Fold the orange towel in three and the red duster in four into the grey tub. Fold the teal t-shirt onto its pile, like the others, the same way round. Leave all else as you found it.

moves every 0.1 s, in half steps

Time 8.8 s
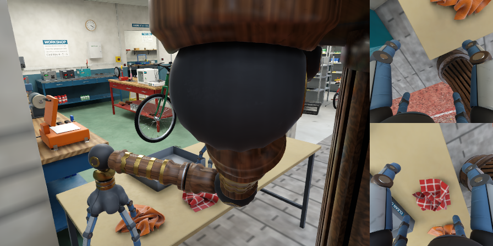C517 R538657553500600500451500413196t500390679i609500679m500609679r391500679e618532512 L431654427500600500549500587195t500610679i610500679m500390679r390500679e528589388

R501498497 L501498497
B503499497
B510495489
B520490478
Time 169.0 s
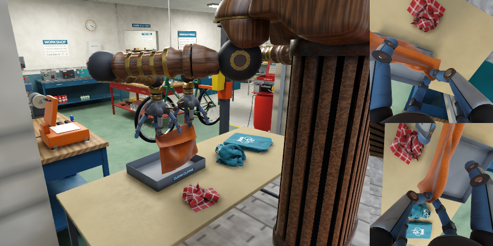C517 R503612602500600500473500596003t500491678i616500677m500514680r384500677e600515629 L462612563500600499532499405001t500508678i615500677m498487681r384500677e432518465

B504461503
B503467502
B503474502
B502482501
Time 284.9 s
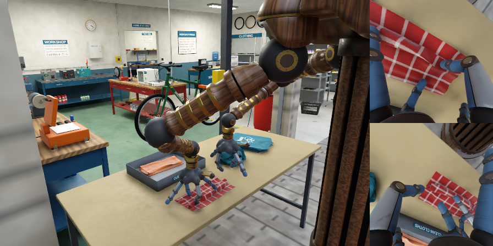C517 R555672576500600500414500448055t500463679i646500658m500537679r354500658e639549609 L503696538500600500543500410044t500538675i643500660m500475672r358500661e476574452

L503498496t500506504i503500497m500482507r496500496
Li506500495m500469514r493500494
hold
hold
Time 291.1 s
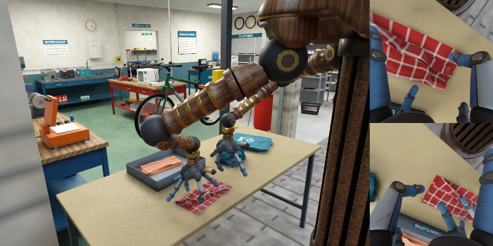C517 R555672576500600500414500448055t500463679i646500658m500537679r354500658e639549609 L505689534501600497543497410122t500571679i645500659m500430679r359500662e473571449

Lt500501500r495500496
Rm500499500 Lt500499500m500500499
R501498497500496500500t500505500m500494500 L496486493500504500500t500494500i502500498m500507500
R501496497500488500500 L489466483503508501500t500488500m500512500
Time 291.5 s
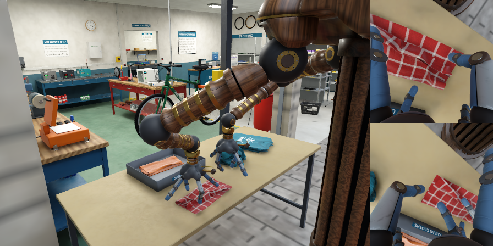C517 R555672576500600500416500446050t500465679i646500658m500535679r354500658e639549609 L504687534501600497541497409117t500568679i644500660m500432679r354500658e472570449

R500494500500478500500t500505500m500494500 L480448472503514501500t500488500m500512500
R498494501500470500500t500505500m500494500 L472438460503518501500t500488500m500512500
R494494501500466500500t500505500e479480502 L463440451503522501500t500488500m500512500e465444451
R492494502500466500500t500504498i499500501m500493497r501500500 L459450444502524499500t500488500m500512500e468444449
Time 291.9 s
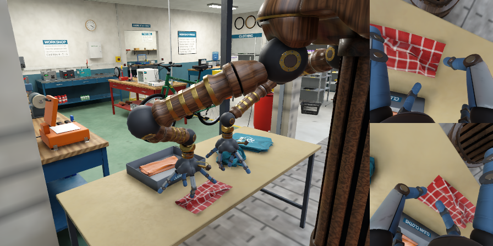C517 R554671576500600500431500428037t500472679i646500658m500528679r354500658e636545610 L497675525500600500527500404086t500552679i643500660m500447679r354500658e465560438

R481494498500466500500t500512495i494500505m500482491r504500503 L456460437500526500500t500488500m500512500e473446444
R468494489500466500500t500500501i500500499m499500500r499500499 L452466430500528500500t500488500m500512500e477448440
R458494483500466500500i501500499m500505503 L448472425499528498500t500499500m500502500e480446436
R449496478500466500500i504500497 L446476422499528498500t500491497i500500499m500514495r502500502e484448436
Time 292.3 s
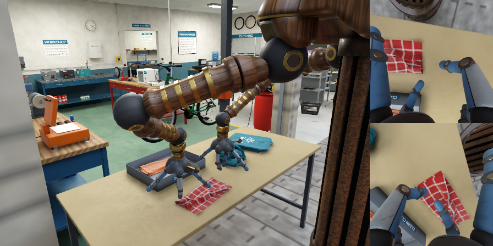C517 R546670574500600500452500412032t500474679i645500658m500525678r354500657e628542609 L486668509500600501506501400065t500542679i643500660m500457679r354500658e460547424

R443496475500466500500 L449478423498528501500t500497500i503500498m500503500r501500500e488448444
R443496470500466500500 L451480428498528501500m500503501e491450446
R446496471501466502500 L458486436499526498500t500499500m500502500e496458455
R448498472501464502500 L464488444500522500500t500486494i499500500m500521491r500500499e498464463
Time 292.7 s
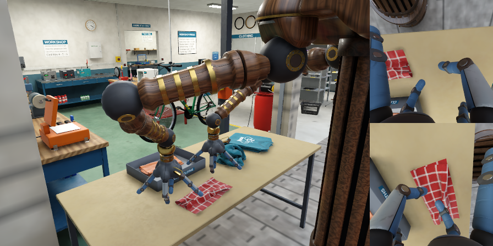C517 R533669568501600500477500403035t500473679i646500657m500527679r354500657e614542604 L475664494501600501485501401053t500537678i644500659m500464678r360500662e458536410

R448498472501464502500 L469490451498518501500t500501500i502500498m500501500r495500495
R447500468498464501500 L471490454498516501500t500495499i500500499m500508498r496500496
R445500465498464501500 L473490455500516500500t500507504i505500496m500489505r491500492
R445502460501464502500e439506461 L477492458500516500500
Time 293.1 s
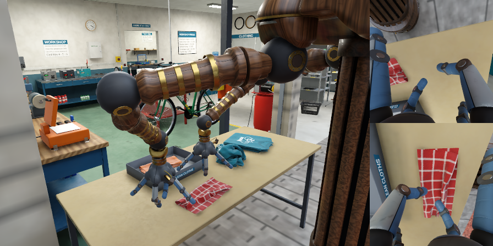C517 R520670561501600499506499400035t500473679i646500657m500527679r354500657e603543598 L468663484500600501472501404046t500534678i641500662m500468677r359500662e458530401

R446502462501462502500e439506458 L480494463498514501500i503500497
R448502463501462502500e447508459 L481494469500514500500i504500496r496500496e505492482
R453502467501464502500e452510461 L485496478500514500500t500501500i504500496e508508476
R458502469500464500500e456510461 L490496485500514500500i505500496e507516479
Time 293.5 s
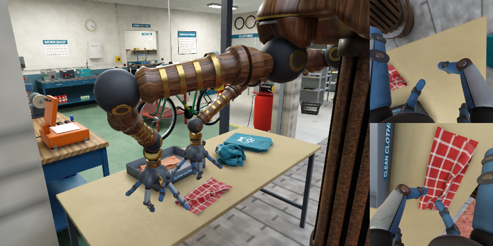C517 R508671553501600500534500406035t500473679i646500657m500527679r354500657e590544589 L464662478501600500461501408054t500537679i642500661m500463679r357500660e459527395

R462504472498464501500e462512463 L492498488500512500500r498500498e505510488
R464508473499464503500 L494498492498510501500i504500496r497500497e500502500
R468510476501466502500 L497498495499508503500i501500499e499500503
R474510479501468502500 L498498496501506502500
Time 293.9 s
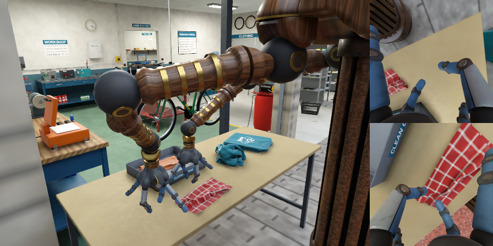C517 R500673547501600500559499419035t500473679i646500657m500527679r354500657e583546582 L462662476500600500454500411055t500537679i646500658m500463679r358500661e460528393

R483508484501474502500 L498498496500506500500r497500497
R489506487501482502500 L501498497500504500500
R494502492501488502500 L504496500500502500500
Lr497500497
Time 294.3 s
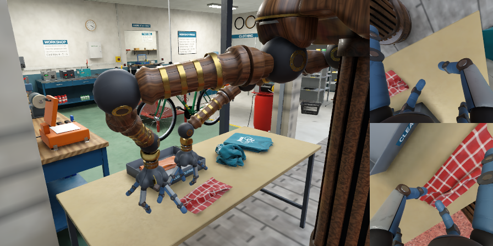C517 R497674545500600500569500428035t500473679i646500657m500527679r354500657e580548578 L462662476500600500452500412055t500537679i646500658m500463679r359500662e460527393

L503498501
Lr497500497
Lr497500497
Lr494500494
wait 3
L504496500
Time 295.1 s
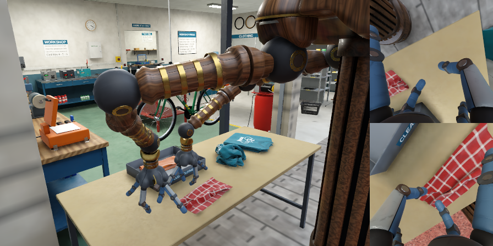C517 R497674545500600500569500427035t500473679i646500657m500527679r354500657e580548578 L461662476500600500452500412055t500537679i646500658m500463679r360500663e460527393

R504498500
hold
R503498501
hold
R501500497t500497500m500503500
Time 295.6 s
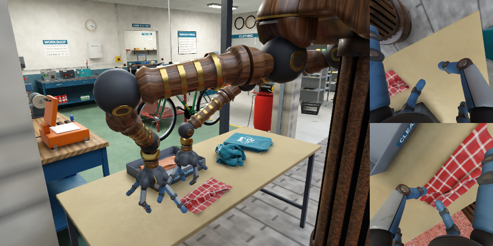C517 R497674545500600500569500427035t500472679i646500657m500527679r354500657e580548578 L462662476500600500452500412055t500537679i646500658m500463679r360500663e460527393

R496506491
R489512483m500503500
R482522473498500501500
R478530469
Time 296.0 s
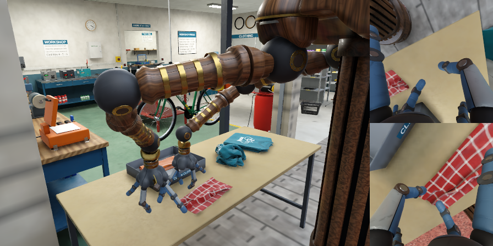C517 R494679541500600499569499427041t500470679i646500657m500530679r354500657e577551573 L462662476500600500452500412055t500537679i646500658m500463679r360500663e460527393

R480534472e473530449
R481536476e474528448
R484538481e480532450
R489540483
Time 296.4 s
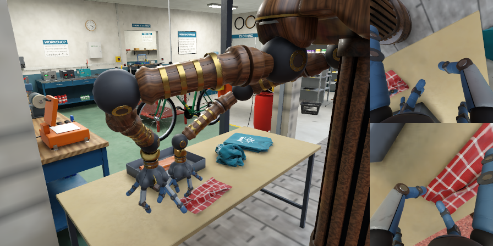C517 R489687536501600499569499427042t500470679i646500657m500531679r354500657e572557563 L462662476500600500452500412055t500537679i646500658m500463679r360500663e460527393

R493538486
R495534489
R496526493
R500520496
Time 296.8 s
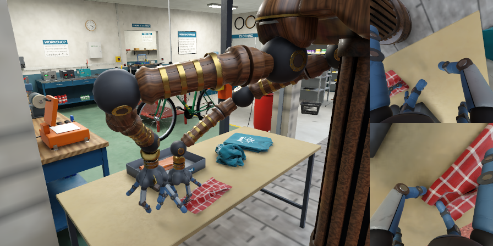C517 R487695534500600499569499427042t500470679i646500657m500531679r354500657e571564555 L462662476500600500452500412055t500537679i646500658m500463679r360500663e460527393

hold
R503500501
hold
hold
R504498498t500502500m500499500
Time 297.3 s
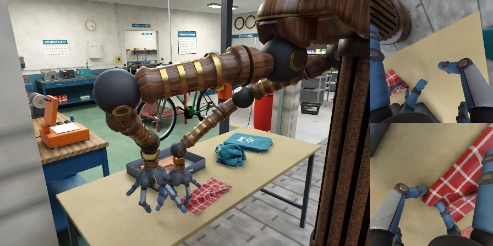C517 R487696534500600499569500427042t500470679i646500657m500531679r354500657e571565554 L462662476500600500452500412055t500537679i646500658m500463679r360500663e460527393

Rt500506500m500494500
R504500498
Rt500506500m500494500
Rt500506500m500494500
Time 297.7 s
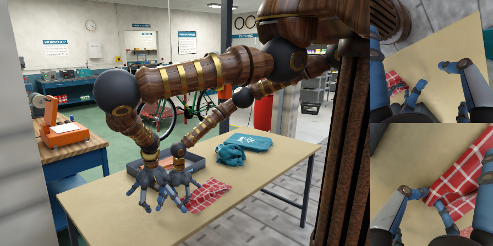C517 R487696533500600499569500427029t500476679i646500657m500525679r354500657e571565554 L462662476500600500452500412055t500537679i646500658m500463679r360500663e460527393

Rt500506500m500495500
Rt500506500m500494500
Rt500507499m500494499
Rt500506499m500494499
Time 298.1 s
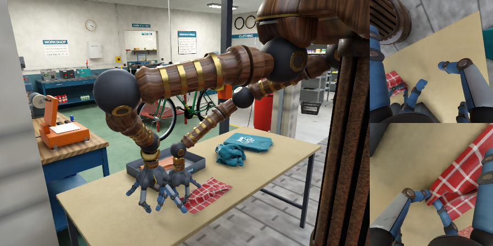C517 R487696533500600499569500427014t500484679i646500657m500518679r354500657e571565554 L462662476500600500452500412055t500537679i646500658m500463679r360500663e460527393

Rt500506500m500495500
Rt500505500m500495500
Rt500505500m500495500
Rt500506500m500495500
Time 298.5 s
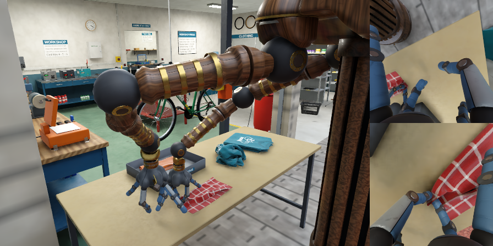C517 R487696533500600499569500427002t500490679i646500657m500512679r354500657e571565554 L462662476500600500452500412055t500537679i646500658m500463679r360500663e460527393

Rt500506500m500495500
Rt500507500m500494499
Rt500511497m500490495r501500501
Rt500521487i496500503m500473482r506500505
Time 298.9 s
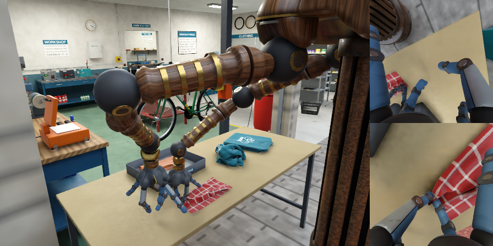C517 R487695534500600500569500427000t500493682i646500658m500513681r354500657e571565554 L462662476500600500452500412055t500537679i646500658m500463679r360500663e460527393

Rt500531477i493500506m500458467r507500506
Rt500534474i492500506m500453462r508500506
Ri492500506r508500506
Rt500534475i492500506r508500506
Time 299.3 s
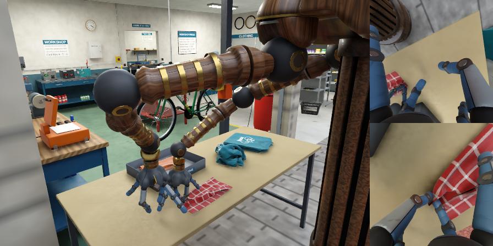C517 R487695533500600499569500427000t500493681i636500665m500513680r364500665e571565554 L462662476500600500452500412055t500537679i646500658m500463679r360500663e460527393

Ri492500505r508500505
Ri492500505r508500505
R504498498i492500505r508500505
R504486498497502499500i492500505r508500505
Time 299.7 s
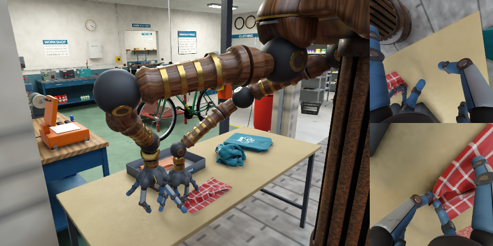C517 R487695533500600499569499427000t500493681i627500671m500513680r373500671e571565554 L462662476500600500452500412055t500537679i646500658m500463679r360500663e460527393

R503470501494504496500i491500505r509500505
R503452501493504495500i492500504r509500504e495478512
R502440499490504494500i494500503r507500503e495474516
R502438499485504492500i495500502e498480514
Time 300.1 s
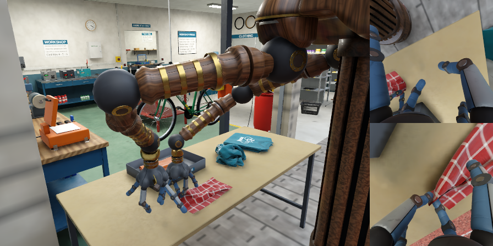C517 R487685533504600492566492425000t500493681i618500676m500513680r383500676e571560559 L462662476500600500452500412055t500537679i646500658m500463679r360500663e460527393

R503442501480506492500r502500501
R500444500478506491500
R502446499480504490500
R502448499480504490500
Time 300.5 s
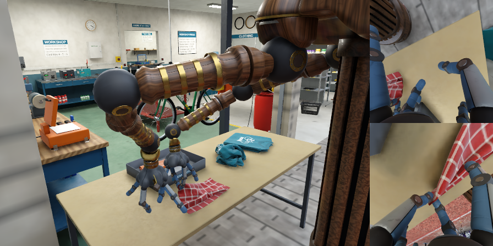C517 R487673532510597477562476425000t500494681i615500677m500513680r384500677e573558564 L462662476500600500452500412055t500537679i646500658m500463679r360500663e460527393

R502450499478504491500
R502452499478504491500e489496487
R502454499480504492500
R500458500483504493500
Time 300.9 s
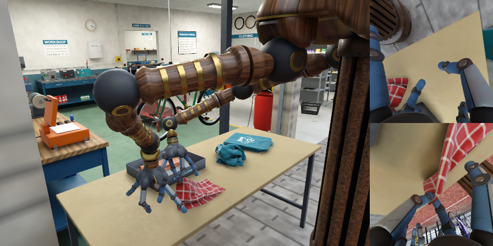C517 R486662532515591462557461428000t500494681i615500677m500513681r384500677e572556564 L462662476500600500452500412055t500537679i646500658m500463679r360500663e460527393

R502464499483504493500
R501472497486502494500
R503480496491502495500
hold
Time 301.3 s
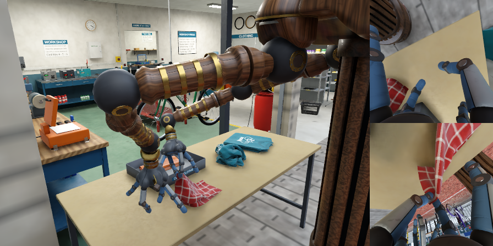C517 R486657531518587454554452431000t500494681i615500677m500513681r384500677e571556562 L462662476500600500452500412055t500537679i646500658m500463679r360500663e460527393

R504496500497500499500
hold
hold
hold
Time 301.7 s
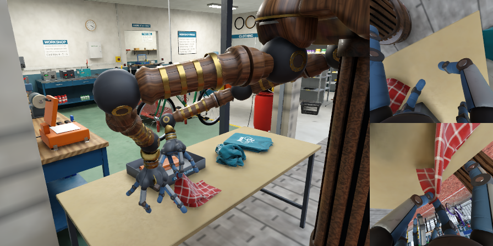C517 R486657531518586453554451432000t500494681i615500677m500513681r384500677e571557562 L462662476500600500452500412055t500537679i646500658m500463679r360500663e460527393

hold
hold
hold
R506498499
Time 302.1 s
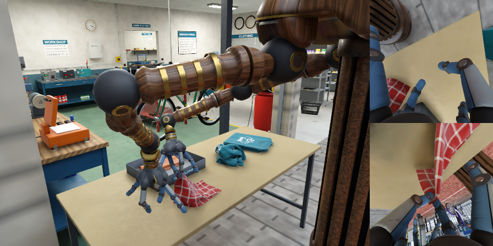C517 R486657531518586453554451431000t500494681i615500677m500513681r384500677e571557562 L462662476500600500452500412055t500537679i646500658m500463679r360500663e460527393

hold
hold
R504496500
Ri496500501r505500501
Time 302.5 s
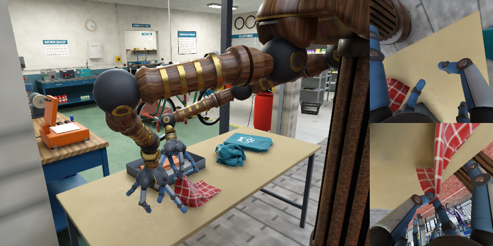C517 R486657531518586453554451431000t500494681i615500677m500513681r384500677e571557562 L462662476500600500452500412055t500537679i646500658m500463679r360500663e460527393

Ri488500504r513500504
Ri482500506r518500506
Ri482500505r518500505
Ri482500504r518500504
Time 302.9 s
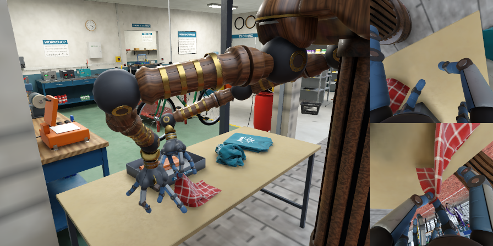C517 R486657532518586453554451431000t500494681i596500683m500513681r404500683e571557562 L462662476500600500452500412055t500537679i646500658m500463679r360500663e460527393

Ri482500503r518500503
Ri482500502r518500502
Ri482500502r518500502
Ri482500501r518500501
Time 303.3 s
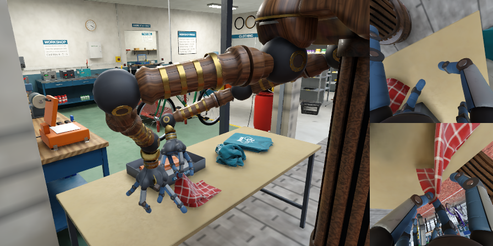C517 R486657532518586453554451431000t500494681i575500686m500513681r425500685e571557562 L462662476500600500452500412055t500537679i646500658m500463679r360500663e460527393

Ri483500500r518500500
Ri487500499r513500499
Ri491500498r509500498
Ri494500498r506500498
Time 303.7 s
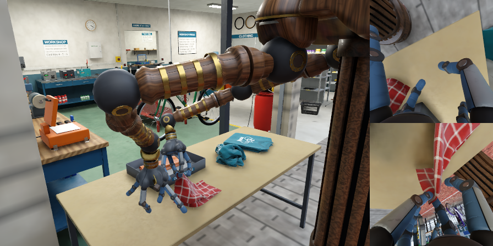C517 R486657532518586453554451431000t500493682i559500684m500512680r442500684e571557562 L462662476500600500452500412055t500537679i646500658m500463679r360500663e460527393

Ri494500498r506500498
Ri494500498r506500498 Lt500497500i504500496m500502500r494500495
Ri495500498r506500497 Li494500505
Ri495500497r505500497 Lt500498500i485500512r511500508
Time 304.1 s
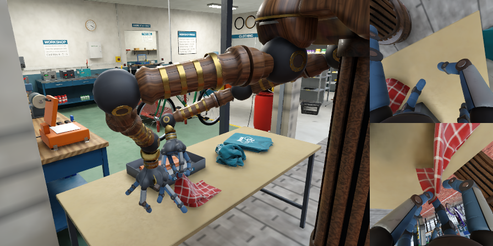C517 R486657532518586453554451431000t500493682i552500682m500512680r449500681e571557562 L462662476500600500452500412051t500535679i644500659m500464679r356500660e460527393

Ri496500497r505500497 Li485500512r515500512
Ri496500497 Li484500511r516500511
Li484500510r516500510
Li483500509r517500510
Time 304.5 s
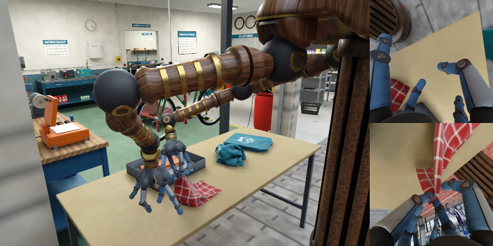C517 R486657532518586453554451431000t500493681i547500679m500512681r453500679e571557562 L462662476500600500452500412050t500535679i624500674m500465679r380500677e460527393

Li483500508r517500508
Li482500508r518500507
Li482500507r517500506
Li482500506r517500505
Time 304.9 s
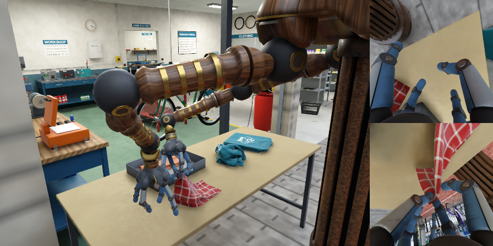C517 R486657532518586453554451431000t500493681i547500679m500512681r453500679e571557562 L462662476500600500452500412050t500535679i602500683m500465679r401500685e460527393

Li482500505r515500504
Li482500504r512500502
Li481500503r509500501
R507496496501500502500 L503498501499494494500i486500502r507500501
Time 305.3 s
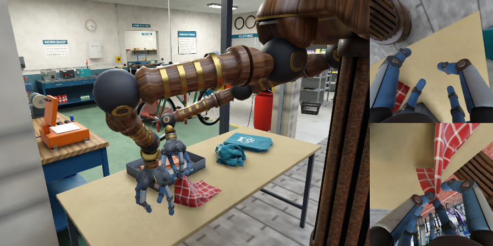C517 R486657531518586453554451431000t500493681i547500679m500512681r453500679e571557562 L462662476501600500452501412050t500535679i580500688m500465679r416500688e460527393

R511494495499498503500 L503498501498486487500i489500500r507500500
R512490492497496504500 L504498503497480481500i493500500r507500500
R514490488497496504500 L504498503495476476500i494500499
R514490488498496505500 L504498503494472474500i494500499r506500500
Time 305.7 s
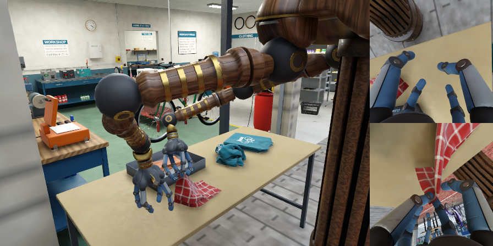C517 R488656530517586452557452433000t500493681i547500679m500512681r453500679e574556566 L462662476517599498468504405050t500535679i571500688m500465679r424500688e460530393

R514490488 L505498506497472475500i494500499r506500499
R515490490497498504500e505494511 L507500505497474475500i494500499r506500499
R514490488498496505500e505494511 L508500507497474475500i494500499r505500499
R513490489498496505500 L509500509496472473500i495500498r506500499
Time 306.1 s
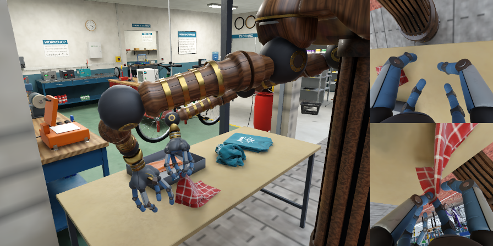C517 R490654527515587452561454435000t500493681i547500679m500512681r453500679e577555571 L464662478536593501490505401050t500535679i563500686m500465679r431500687e461537393

R514488488497496504500 L509498509496472473500i495500498r506500499e504536513
R515490490497496504500 L511500508495474476500i495500498r506500499
R515490490498496505500 L510500511495474476500i494500498r505500498
R514490488498496505500 L512500512497472475500i494500498r505500498
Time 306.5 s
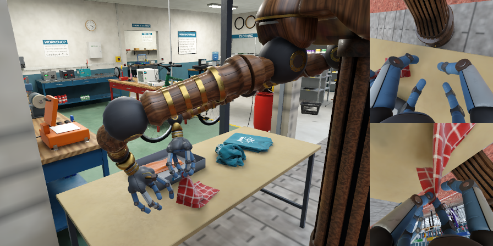C517 R493653525513586451564455438000t500493681i547500679m500512681r453500679e581555575 L466662481553584507512501401050t500535679i556500684m500465679r438500686e463544394

R514490488497496504500 L513500509497472475500i495500498r505500498
R514490488497496504500 L512500510497474475500i495500497r506500498
R514490488497496504500 L512500512496474473500i495500497r506500498
R515492490498498505500 L515502513496472473500i495500497r506500498e512538514
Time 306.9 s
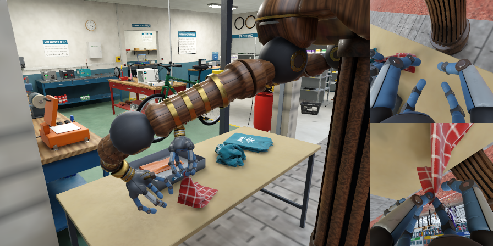C517 R495651522512586450567456440000t500493681i547500679m500512681r453500679e583556578 L469662483567572517532493405050t500535679i550500680m500465679r445500683e466553394

R515492490498498505500 L516504514497472475500r505500497
R517490489498496505500 L519504515495474476500r505500497
R517492489498496505500 L520508517497474475500r504500497
R517492489498496505500 L520510519497472475500r503500498
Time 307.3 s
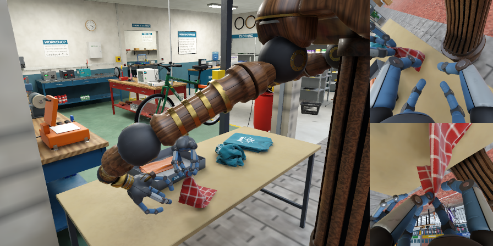C517 R498649520509586450570459442000t500493681i547500679m500512681r453500679e587556581 L473663488575559530548482414050t500535679i548500679m500465679r452500679e469561395

R518492491497496504500e508498507 L523512520497472475500
R518490491497496504500 L524514522497472475500
R518490491498496505500 L525516523497472475500
R518492491498496505500 L527516527497474475500e524544513
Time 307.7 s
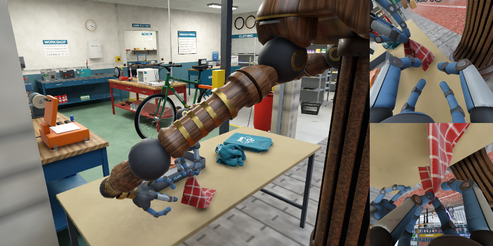C517 R501648518508586449574460445000t500493681i547500679m500512681r453500679e590555584 L477666493577545545561469427050t500535679i548500679m500465679r453500679e475571395

R518492491496496506500 L528516526495474476500e531550509
R518492491498496505500 L526516525495474476500e541558502
R517492494497496504500 L525514523497476479500e538552501
R513494494 L520510519499482485500
